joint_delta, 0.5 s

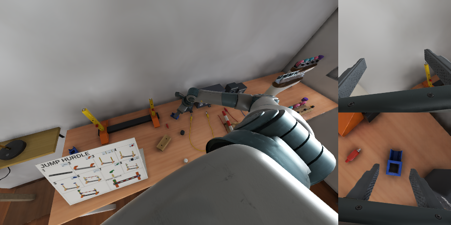R joints 15 62 -38 110 -128 63 13, 519 -402 67, 31 13 -94, 41 -91 1, 66. L joints 0 54 60 123 -74 76 -23, 454 492 617, 83 -54 -13, -55 -82 -16, 128. Torso joints 826. Base. Head -34 53. Camera 114 -42 783, 50 -34 -80, -56 -83 0

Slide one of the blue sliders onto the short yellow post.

R495460485445471473481500 B500500500 E501500
